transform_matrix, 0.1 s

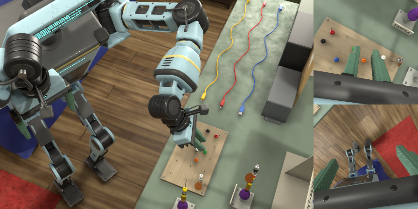R 439 -164 408, 0 0 -100, 0 -100 0, 110. L 615 202 110, 44 37 -82, 65 -76 1, 22. Base. Camera 982 -297 1142, -45 38 -81, 66 75 -1
right matrix: 1.000 0.000 0.001 0.439 0.000 -1.000 0.001 -0.164 0.001 -0.001 -1.000 0.408; gripper: 0.110
left matrix: 0.616 0.655 0.438 0.615 0.541 -0.756 0.369 0.202 0.572 0.010 -0.820 0.110; gripper: 0.022
base: 0.000 0.000 0.000

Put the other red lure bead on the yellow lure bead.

right matrix: 1.000 0.000 0.000 0.439 0.000 -1.000 0.000 -0.164 0.000 0.000 -1.000 0.407
left matrix: 0.542 0.748 0.382 0.606 0.616 -0.664 0.425 0.243 0.572 0.005 -0.820 0.088
